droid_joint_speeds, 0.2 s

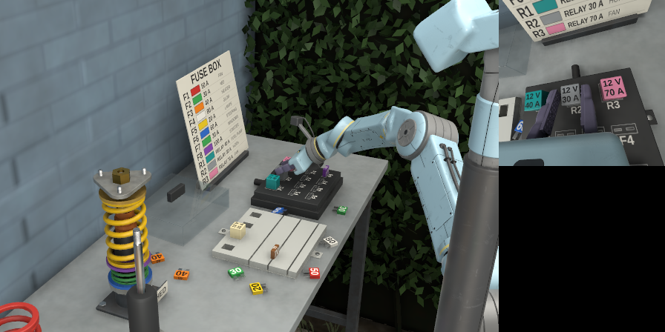R joints 24 63 25 60 32 41 80, 833 -40 71, 61 55 -57, 67 -74 0, 34. Torso joints 394. Base. Camera -517 670 819, 82 -37 -44, -40 -91 1

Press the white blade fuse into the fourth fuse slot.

[-0.13, -0.41, -0.39, 0.37, -0.15, 0.22, 0.50, 0.60, 0.000, 0.000, 0.000, 0.00]
